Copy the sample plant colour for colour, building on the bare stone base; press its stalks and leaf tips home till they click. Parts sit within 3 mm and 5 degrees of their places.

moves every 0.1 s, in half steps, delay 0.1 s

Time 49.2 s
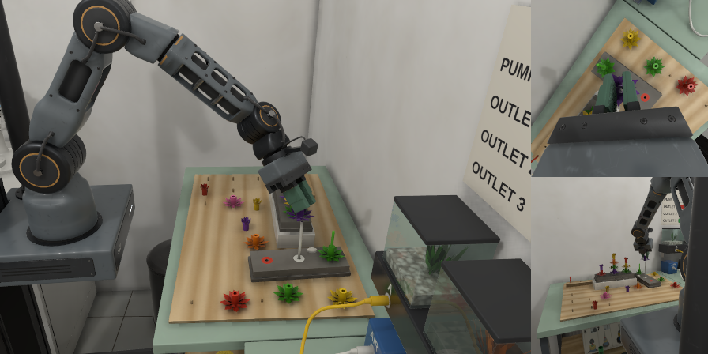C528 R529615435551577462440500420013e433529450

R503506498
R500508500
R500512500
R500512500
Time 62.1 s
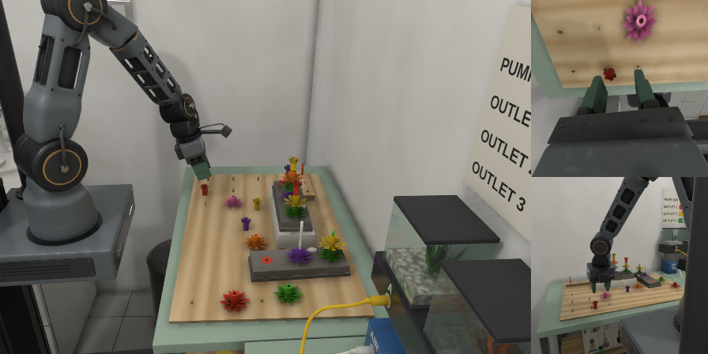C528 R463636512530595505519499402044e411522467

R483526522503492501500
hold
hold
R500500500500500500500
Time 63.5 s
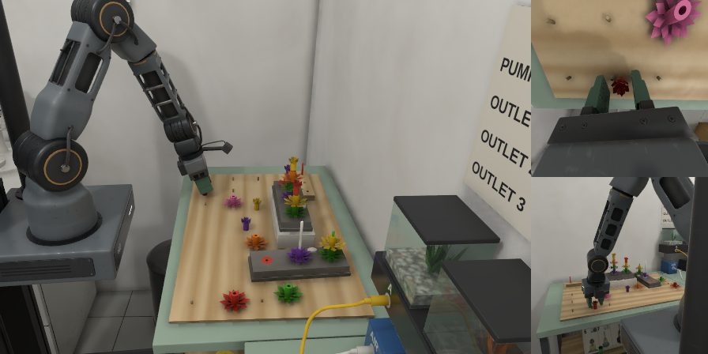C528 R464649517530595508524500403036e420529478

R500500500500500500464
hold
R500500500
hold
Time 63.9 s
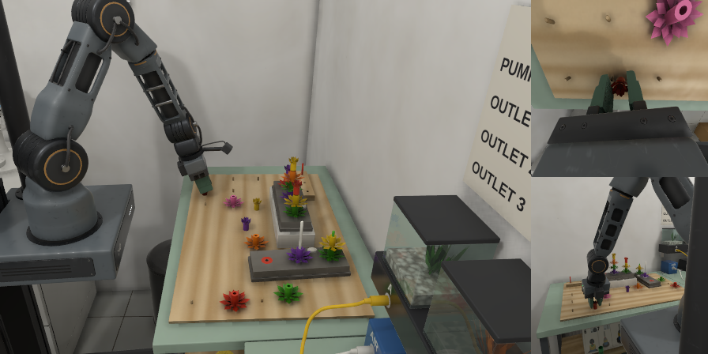C528 R464649516530595508524500403024e420529478

hold
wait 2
R500482500
R501460495
R506438475500504500500
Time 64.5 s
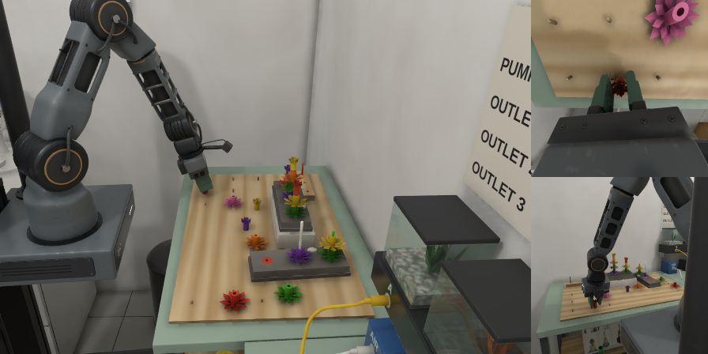C528 R464647517530595508524500403023e420529478

R514426452500510500500
R523422433500514500500
R531430423498516501500
R544440418498520501500
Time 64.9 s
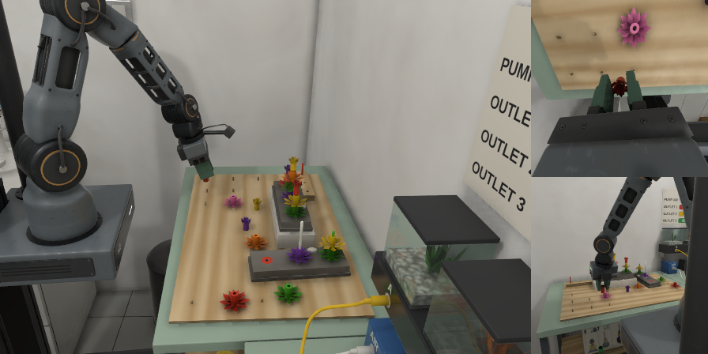C528 R467632506531595506517501401023e412522465

R556450415497524499500
R567458413499524498500
R574464417499524498500
R576468420498524501500
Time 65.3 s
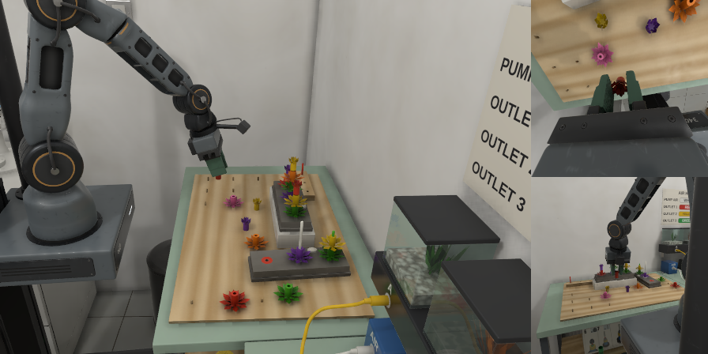C528 R479622489531595501501501400023e407520456

R578472421497522499500
R583476420497522499500
R585480419499520498500
R587484423500518500500
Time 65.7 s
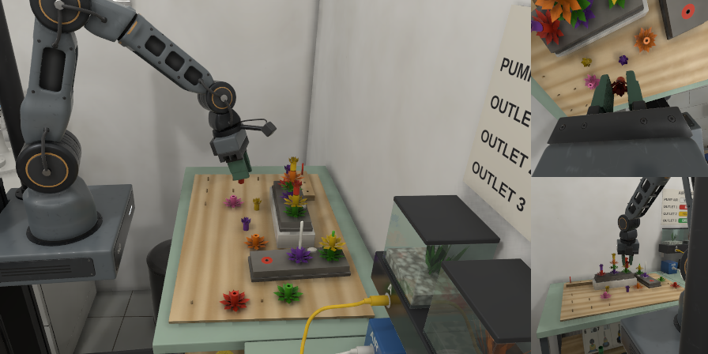C528 R496616473530595496485500401023e412520454

R589486423499514498500
R591492430497512499500
R595498432497510499500
R596510438499508498500
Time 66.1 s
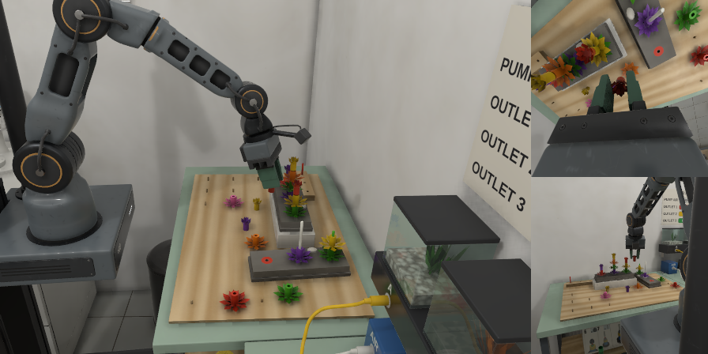C528 R514613457530595493476500403023e423524452

R597518444499506498500
R598528449
R591534450500502500500
R572534457499504498500
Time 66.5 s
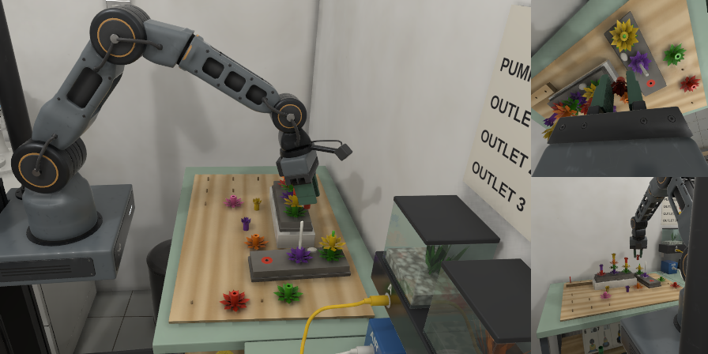C528 R534618446529595492472500404023e440533449

R547528470
R526518482499502498500
R514510492
R505504497
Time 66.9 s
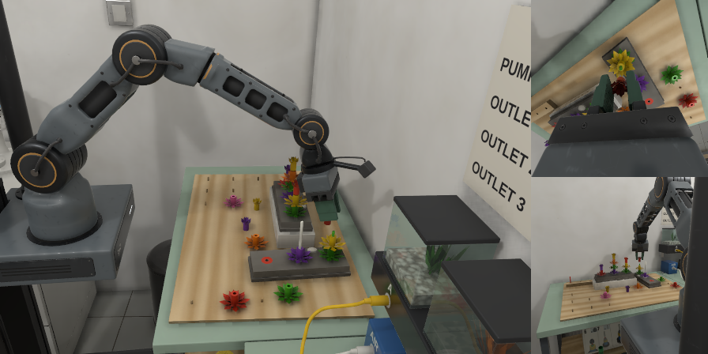C528 R543622441529595491471500404023e449541446

hold
hold
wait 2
R510504497
R516506492
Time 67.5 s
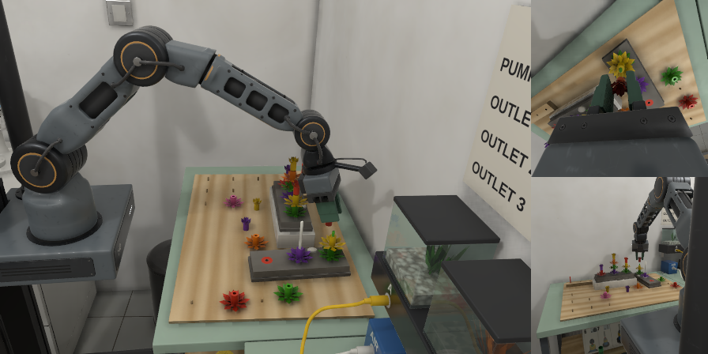C528 R543623440530595491471500404023e450542446

R516510492
R511510496
R503512498
R502510499
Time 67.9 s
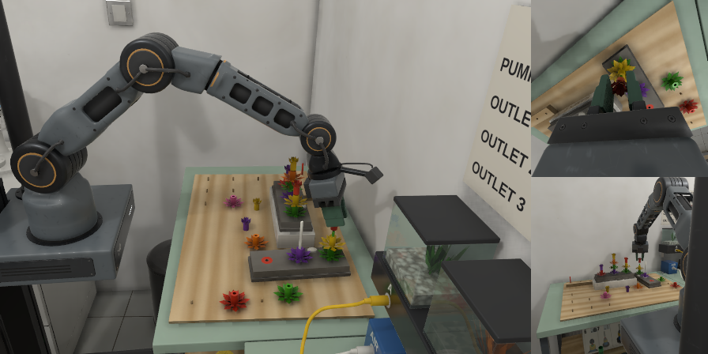C528 R546625439530595491471500404023e453544446

R500512500
R500512500
hold
hold
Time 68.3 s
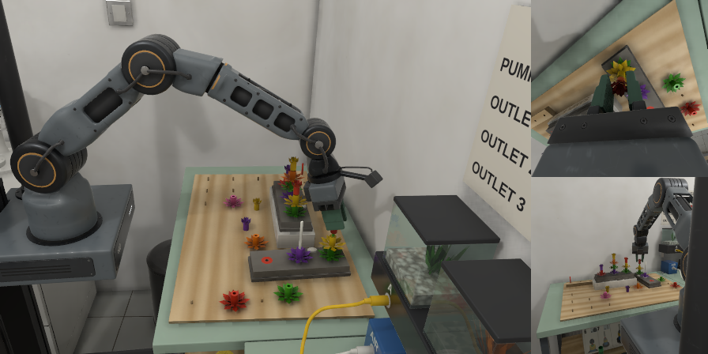C528 R546627439530595491471500404023e453545446

hold
R500510500
R500516500
R500518500
R500518500
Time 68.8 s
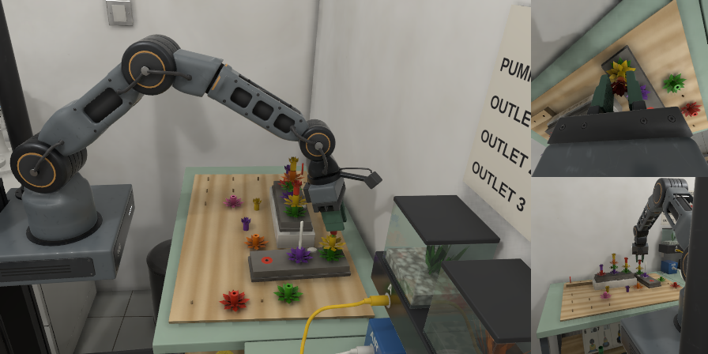C528 R546627439530595491471500404023e453545446

R500518500
hold
hold
hold
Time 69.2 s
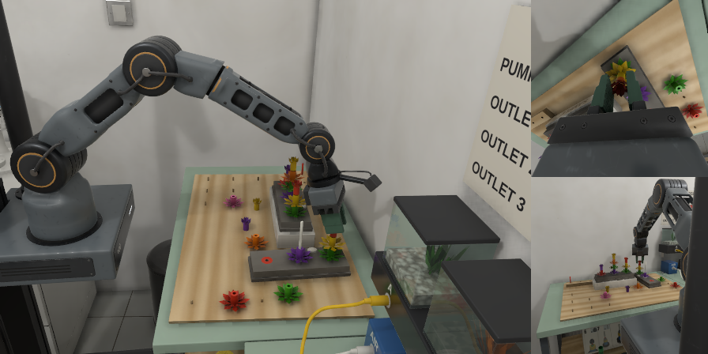C528 R546629439530595491471500404023e454546446

hold
hold
R500506500
R500502500500500500513
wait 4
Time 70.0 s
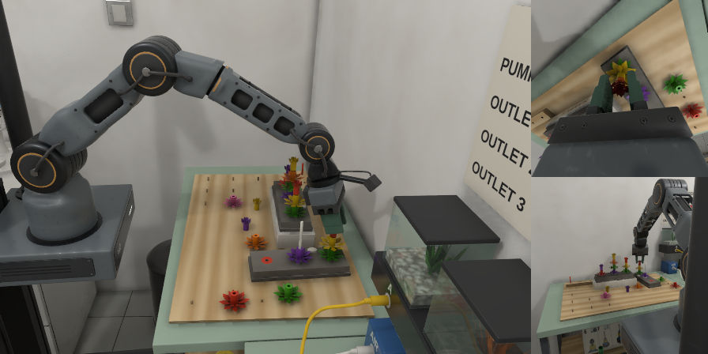C528 R546629439530595491471500404034e454546446

R500498500
hold
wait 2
R500480500
R500460504500500500492
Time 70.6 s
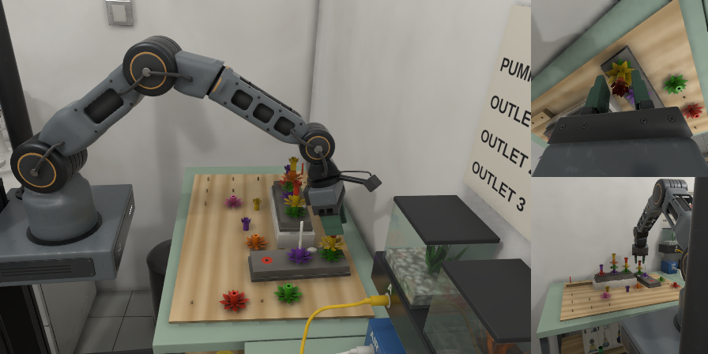C528 R546629439530595491471500404036e454546446

R497442525500496500500
R492436553500494500500
R488438582500492500500
R486450597500490500500
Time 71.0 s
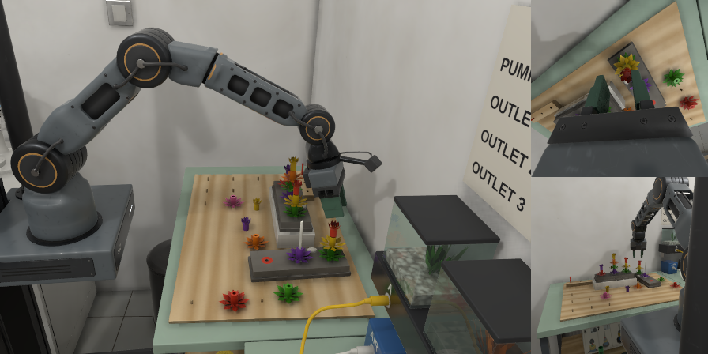C528 R545618444530595492473500404036e450542448

R485466607500488500500
R485478611499488498500
R485488611499488498500
R484494614500488500500
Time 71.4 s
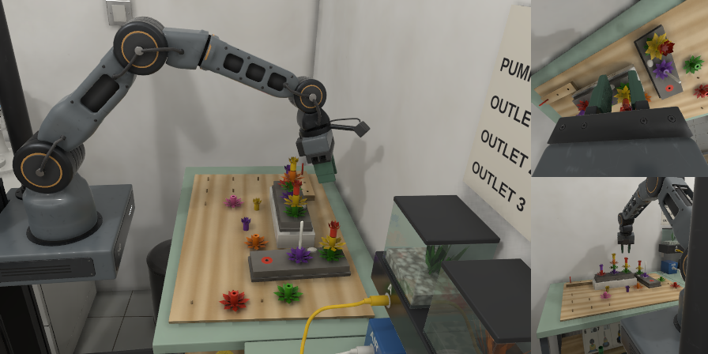C528 R542610466532595493480500402028e446538456

R485500611500488500500
R485502611502486499500
R484506614502486499500
R484508614501488497500
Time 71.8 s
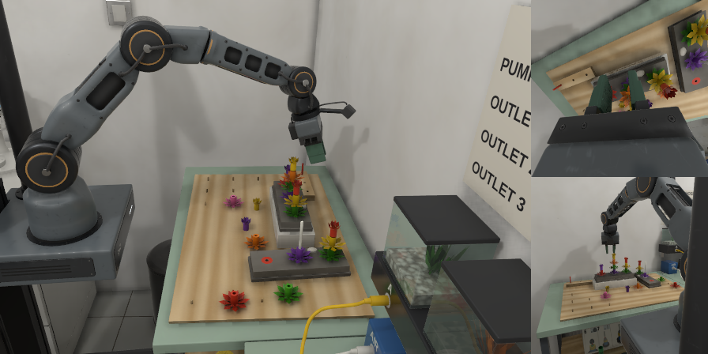C528 R539610490533594496490500401028e445539465

R484514614499488498500
R485514611500488500500
R487520610502490499500
R485528607502490499500
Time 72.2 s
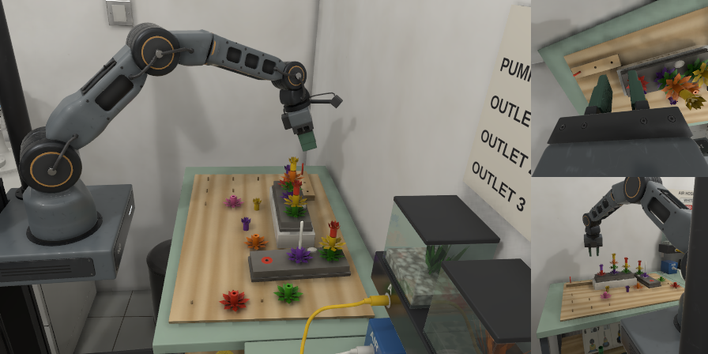C528 R535612514534594499498499400028e446545475

R485540604501492497500
R488550600501492497500
R488566586
R490578569
